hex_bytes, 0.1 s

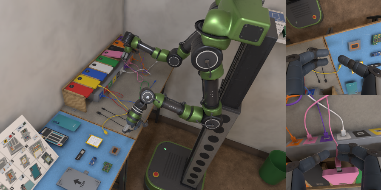R -46 936 1403, -18 98 9, -42 0 -91, 15, tips 0 -17 130, 12 16 131, -12 15 131. L 22 941 726, -7 100 2, -66 -3 -75, 18, tips 0 18 129, 12 -17 131, -12 -17 131. Base. Camera 1063, 6 68 73, 100 -9 0

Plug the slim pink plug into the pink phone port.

800800800800800800E0C800800800800800800800800800800800800800800800DAC800800800800800800800800800800800800
